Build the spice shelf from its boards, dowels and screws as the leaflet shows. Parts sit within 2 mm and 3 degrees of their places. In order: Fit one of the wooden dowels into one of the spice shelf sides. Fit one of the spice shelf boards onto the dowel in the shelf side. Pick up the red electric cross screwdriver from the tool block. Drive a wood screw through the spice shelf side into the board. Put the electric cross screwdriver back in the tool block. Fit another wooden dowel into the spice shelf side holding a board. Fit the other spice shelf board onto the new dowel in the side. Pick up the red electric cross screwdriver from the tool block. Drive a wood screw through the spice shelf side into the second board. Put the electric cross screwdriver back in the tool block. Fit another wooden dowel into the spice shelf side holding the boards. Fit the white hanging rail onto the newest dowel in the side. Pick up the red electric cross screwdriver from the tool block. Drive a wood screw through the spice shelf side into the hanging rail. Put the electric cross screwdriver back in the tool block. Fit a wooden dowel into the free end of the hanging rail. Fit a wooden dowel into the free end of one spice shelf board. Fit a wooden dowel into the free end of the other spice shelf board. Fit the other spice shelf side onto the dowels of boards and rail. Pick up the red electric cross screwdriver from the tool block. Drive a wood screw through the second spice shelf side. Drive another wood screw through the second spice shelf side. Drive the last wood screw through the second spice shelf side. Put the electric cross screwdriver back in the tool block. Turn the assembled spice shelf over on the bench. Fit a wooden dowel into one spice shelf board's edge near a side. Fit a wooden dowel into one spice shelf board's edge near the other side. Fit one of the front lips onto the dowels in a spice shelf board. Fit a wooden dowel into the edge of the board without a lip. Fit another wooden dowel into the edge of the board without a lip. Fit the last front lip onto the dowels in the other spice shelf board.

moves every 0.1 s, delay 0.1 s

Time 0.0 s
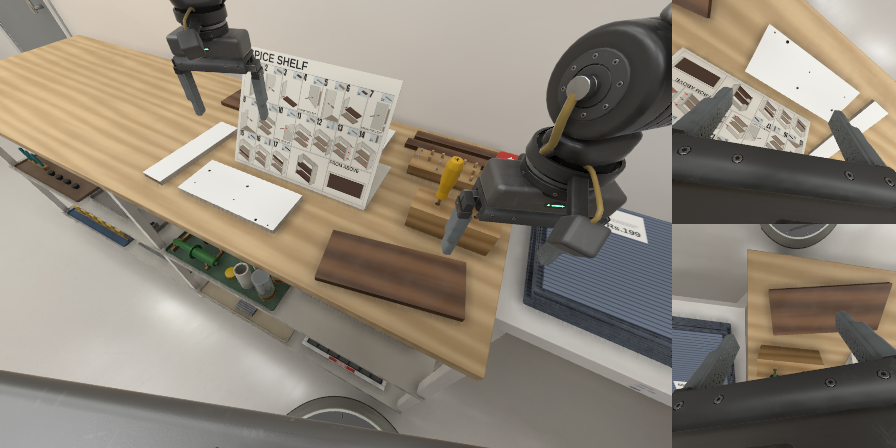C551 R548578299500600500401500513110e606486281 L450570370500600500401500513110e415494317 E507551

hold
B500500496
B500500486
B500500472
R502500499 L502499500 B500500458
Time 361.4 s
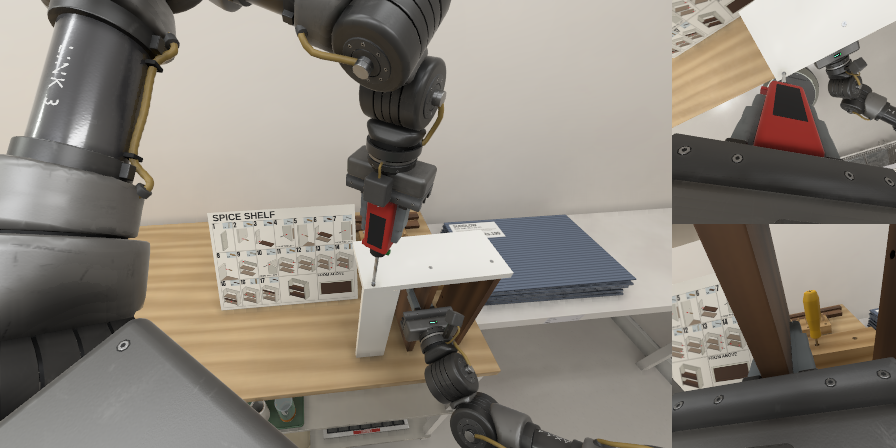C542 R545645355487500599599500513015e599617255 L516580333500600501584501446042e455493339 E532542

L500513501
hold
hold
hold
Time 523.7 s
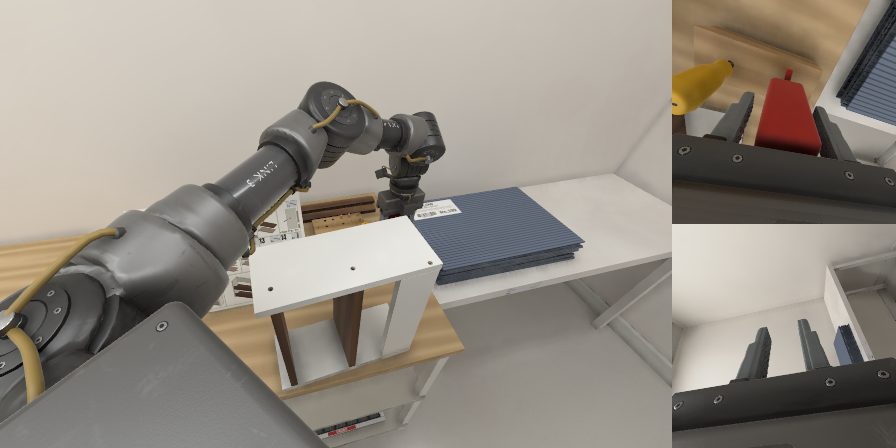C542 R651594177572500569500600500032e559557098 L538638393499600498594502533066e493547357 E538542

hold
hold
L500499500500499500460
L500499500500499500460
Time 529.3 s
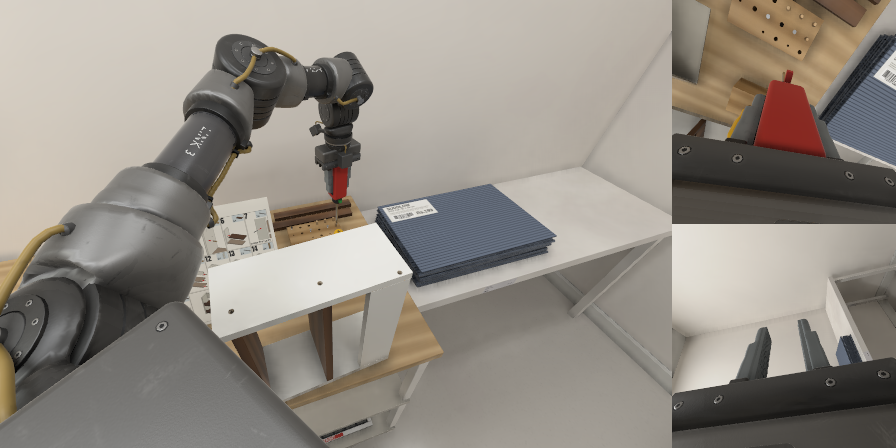C542 R651594177572500569500600500032e559557098 L496615414499600500585501553042e463533364 E538542

L456519523500493500500
L463522519501494500500
L474520513501495500500
L484514508
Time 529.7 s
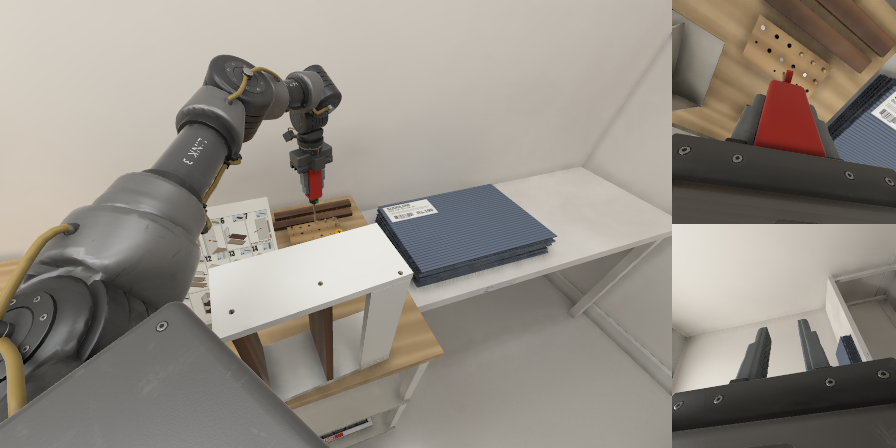C542 R651594177572500569500600500032e559557098 L479624423499600500579501561042e457540366 E538542

L494506503
L498501500
hold
hold
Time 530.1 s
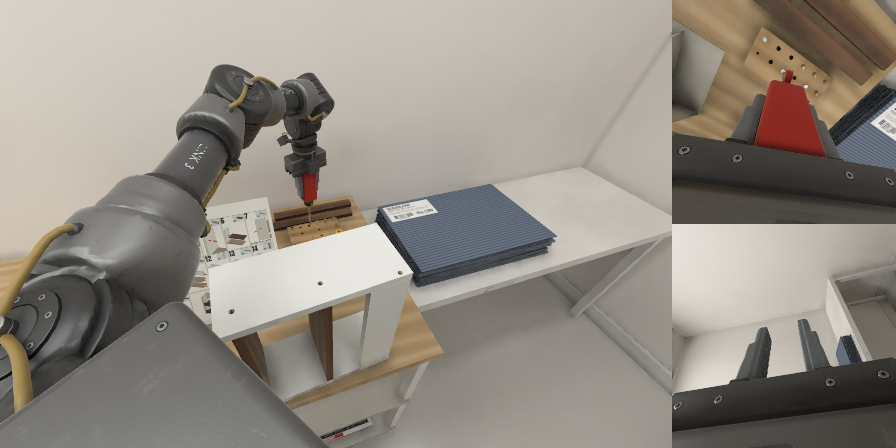C542 R651594177572500569500600500032e559557098 L476627424500600500578500562042e456543366 E538542

hold
hold
hold
L500498499
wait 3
L499500499
L499502499500500499500
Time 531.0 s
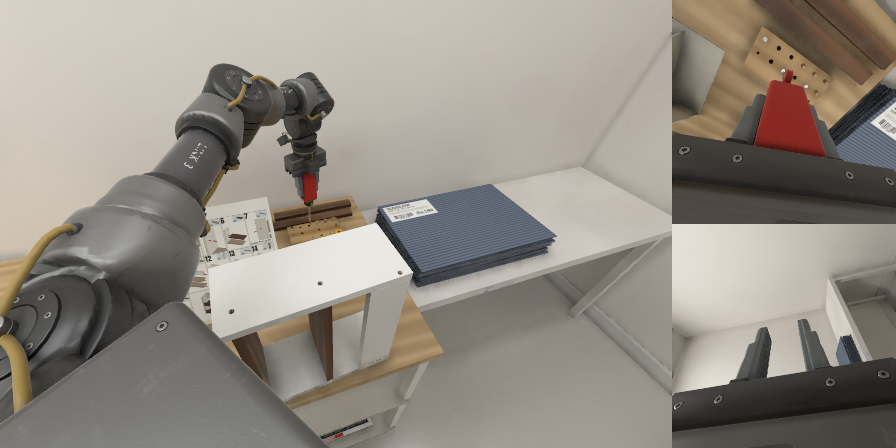C542 R651594177572500569500600500032e559557098 L476626424500600500578500562042e455543366 E538542

L499505499
L499506499499500499500
L499507499
L500506500
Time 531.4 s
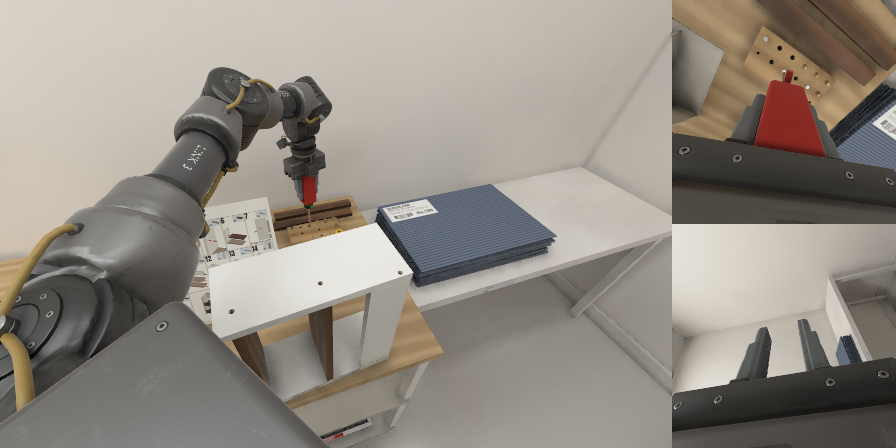C542 R651594177572500569500600500032e559557098 L476629424501600499578500562042e455544367 E538542

L500506500
L500505499
hold
hold
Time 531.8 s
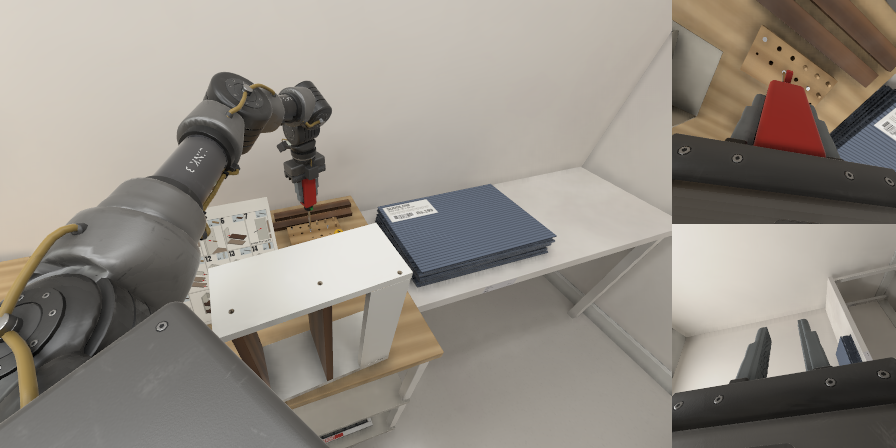C542 R651595177572500569500600500032e559557098 L475631424501600500578500562042e455546367 E538542

hold
hold
L500501500
L499497500
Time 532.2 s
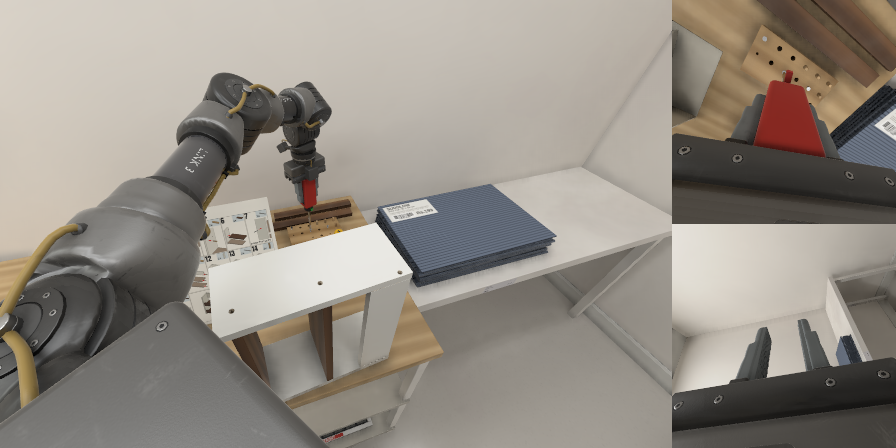C542 R651594177572500569500600500032e559557098 L475631424501600499578500562042e455546367 E538542

L500491500
L500483500
L500476499
L500472499
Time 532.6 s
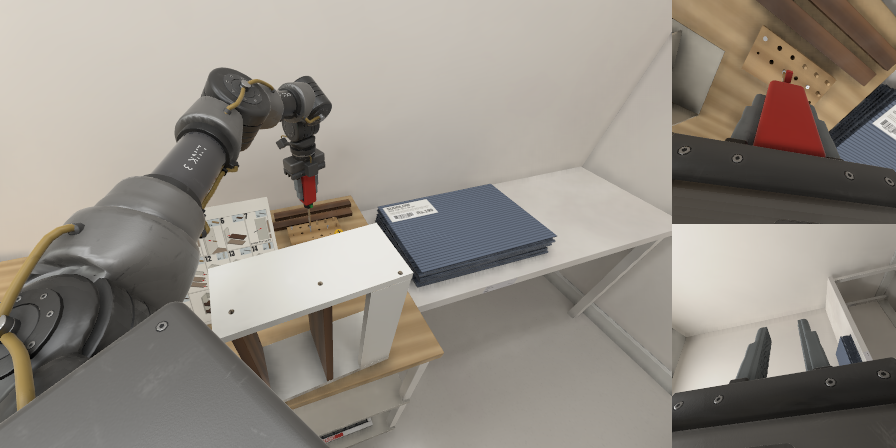C542 R651594177572500569500600500032e559557098 L475627424501600499578500562042e455544367 E538542

L500475499
L500482500
L500491499
L500496500
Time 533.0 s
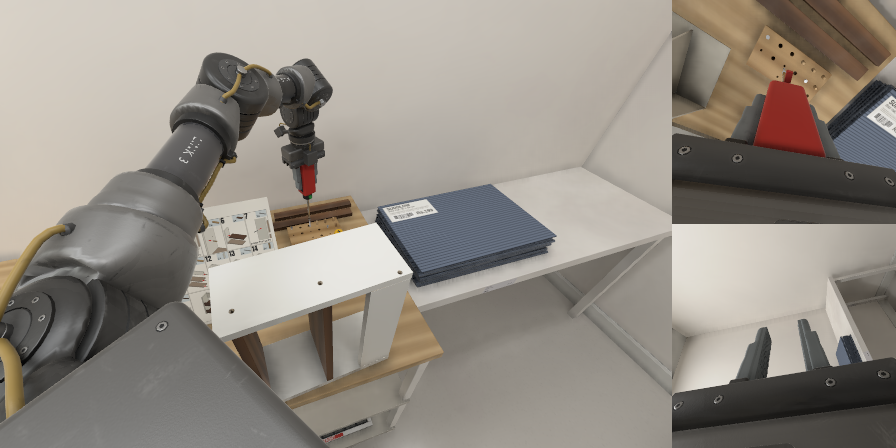C542 R651594177572500569500600500032e559557098 L475619424501600499578500562042e455538366 E538542

hold
hold
hold
L505496495
L510493489
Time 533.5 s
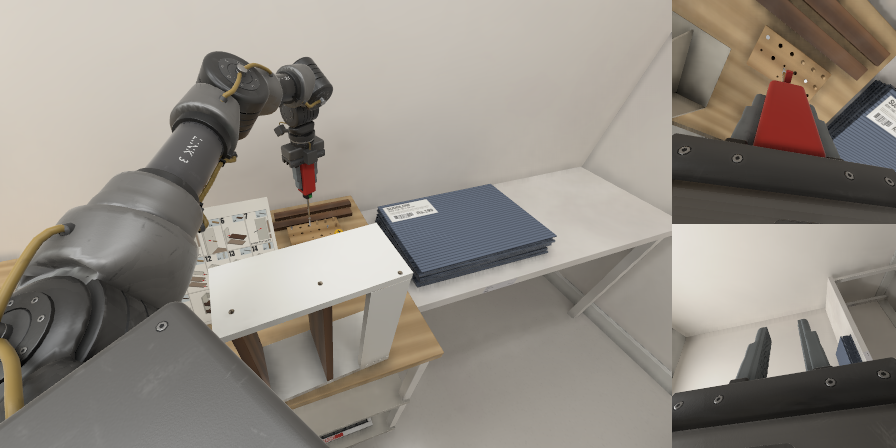C542 R651594177572500569500600500032e559557098 L475619424501600499578500562042e455538366 E538542

L517486478
L521480468
L521471460e475476494
L516466456e475471491
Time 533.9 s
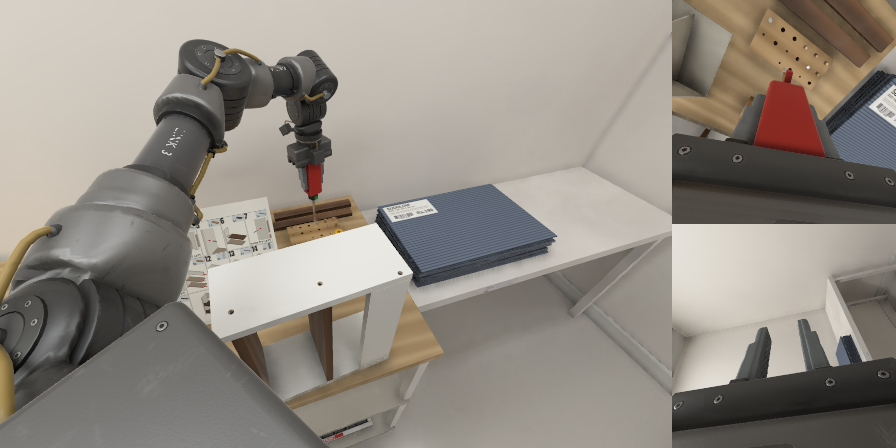C542 R651594177572500569500600500032e559557098 L483613414501600500578500562042e446531364 E538542

L509464455e474465487
L502465455e475467486
L499466455e476468484
L498468455e478472484
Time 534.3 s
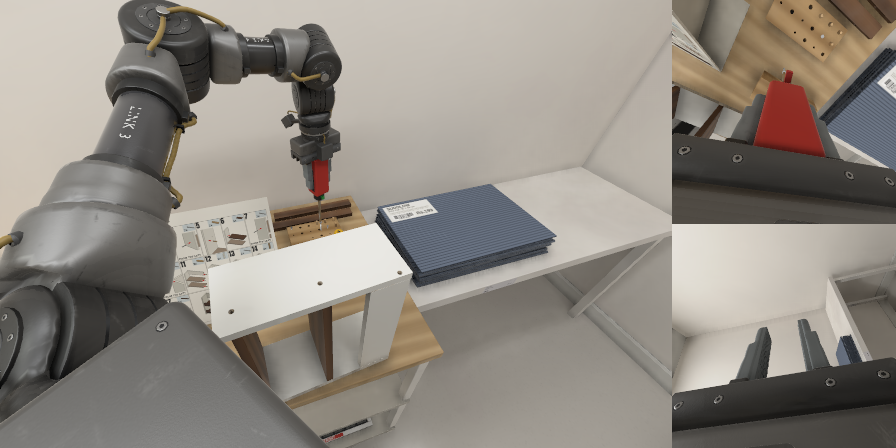C542 R651595177572500569500600500032e559557098 L486599397501600500578499562042e436518359 E538542

L501470452e482471483
L506473449e487475484
L513480451e496481489
L518488456e504488494
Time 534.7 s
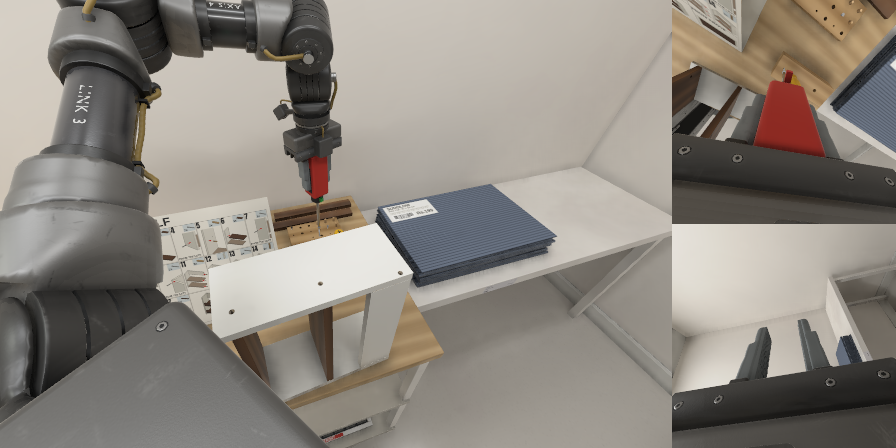C542 R651594177572500569500600500032e559557098 L487588378501600500578499562042e431508353 E538542

L518494468e508492497
L514498480e508496499
L507500491e505498500
L502500497
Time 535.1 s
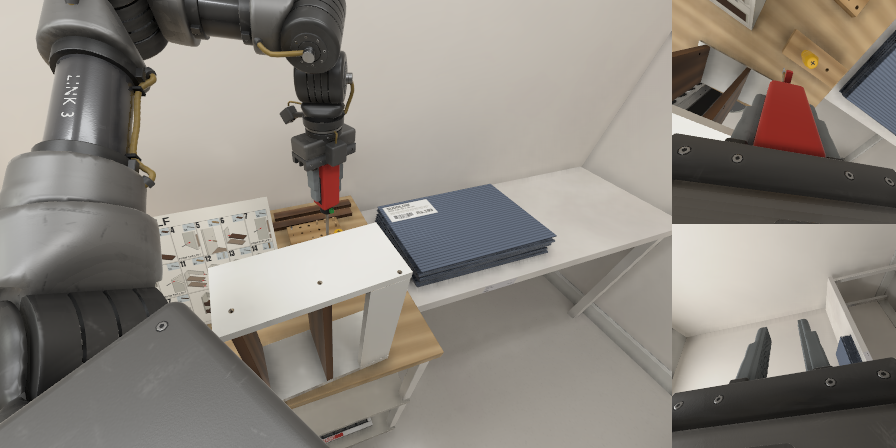C542 R651594177572500569500600500032e559557098 L493586367501600500578499562042e433506353 E538542

hold
hold
hold
B500500505
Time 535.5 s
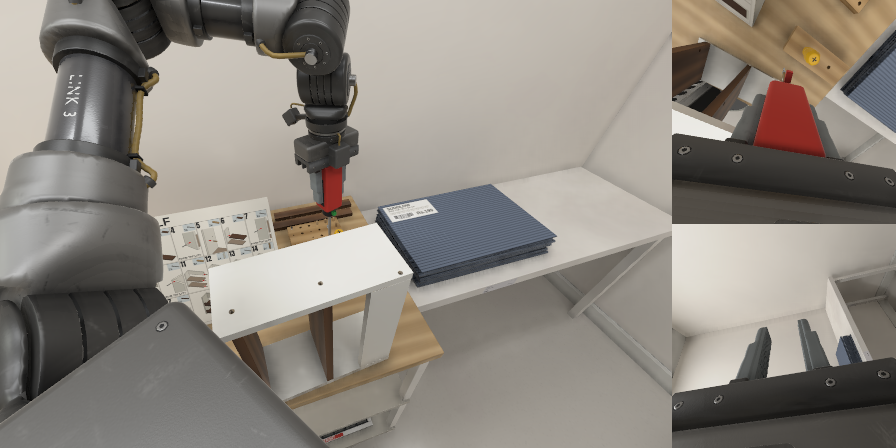C542 R651594177572500569500600500032e559557098 L494587366501600499578500562042e434506353 E538542

B500500518
L498499500 B500500535
R499499502 B500500550
L497499500500499499500 B500500559
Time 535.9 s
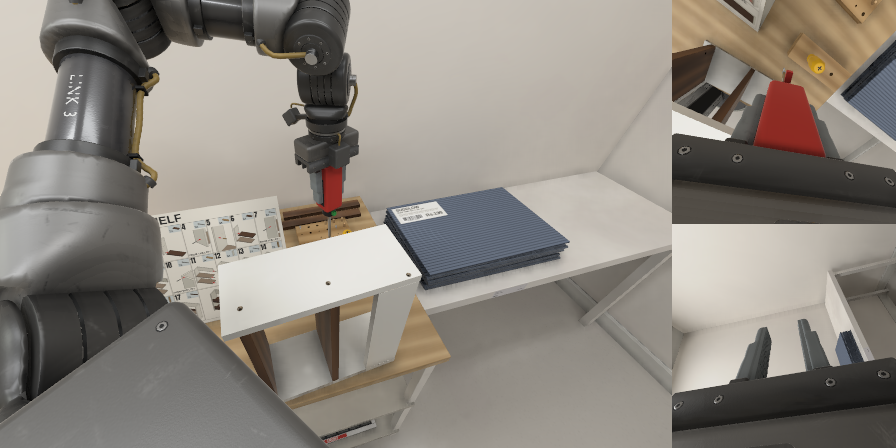C542 R651595177572500569500600500032e559557098 L493586366500600499578500562042e433506353 E538542

B500500562
R500500500 B501500556
B501500545
B501500528
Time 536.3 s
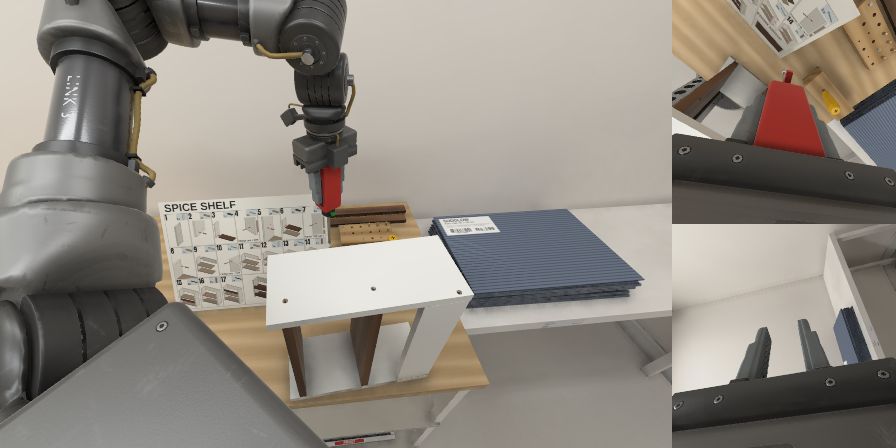C542 R651594177572500569500600500032e562557099 L493587366502600499578499563042e431507352 E538542

R501501498 L502498500
R500500497 L502498500
L502499499500501501500
hold
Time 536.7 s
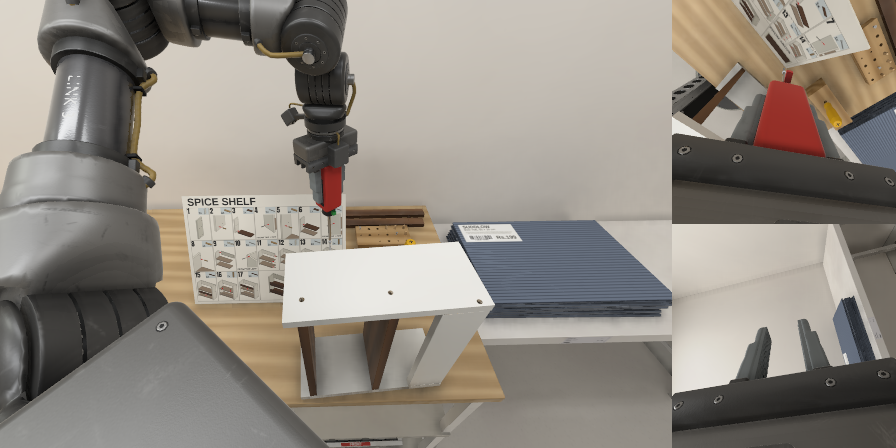C542 R651594177572500569500600500032e559557098 L493586366501600499578499563042e433506353 E538542

L499499500500500500500
L499499500
hold
hold
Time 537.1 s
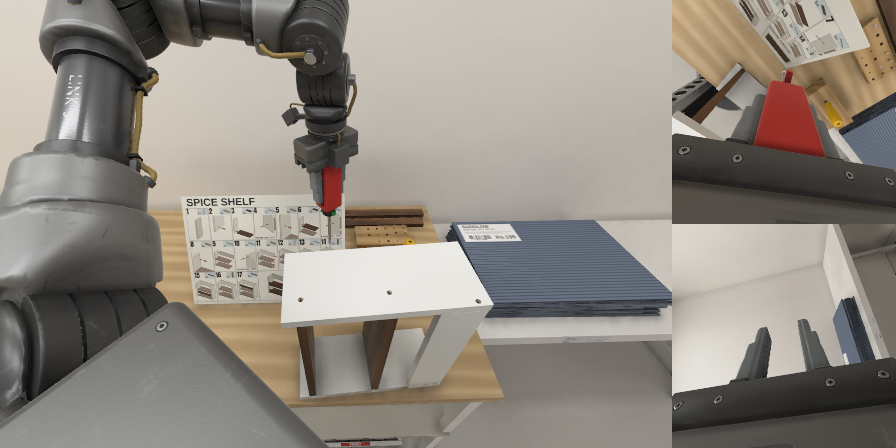C542 R651594177572500569500600500032e559557098 L493587366501600499578500562042e433506353 E538542

hold
L502490496500502500500e501490494
L503480491500504500500e503480488
L507465484500508500500e504472482
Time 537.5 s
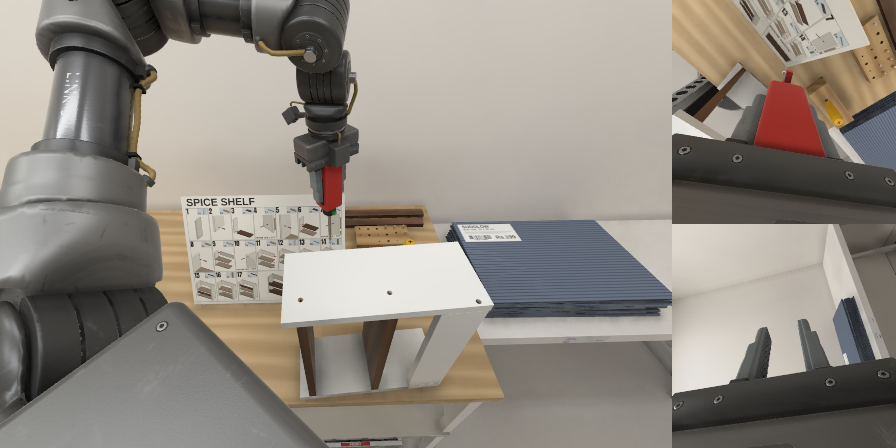C542 R651594177572500569500600500032e559557098 L494583364501600499580500560042e434503350 E538542

L509454477500511500500e506470479
L512446473500513500500e507463470
L513445470500513500500e509460465
L515446467500513500500e511463465
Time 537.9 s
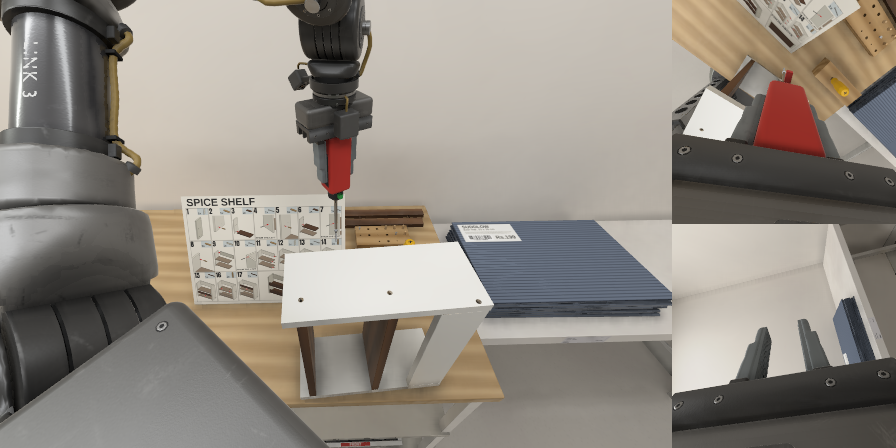C542 R651594177572500569500600500032e559557098 L498564354501600499589499546042e436489339 E538542

L516449464500513500500e511469468
L517454461500513500500e513473469
L519460457500514500500e514476470
L521470452500514500500e515481474
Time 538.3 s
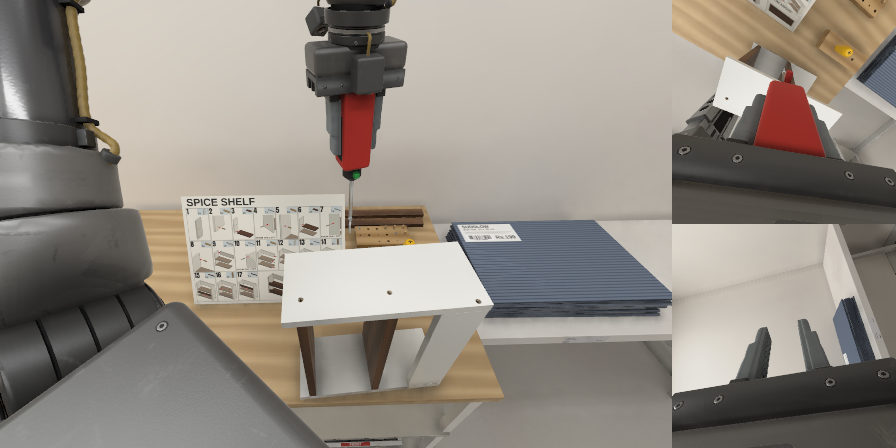C542 R651594177572500569500600500032e559557098 L504547341501600500595499531042e440480330 E538542

L523481448500513500500e516486480
L524497447500513500500e517493490
L522509451499512500500e518499499
L516514464499510500500e517504507
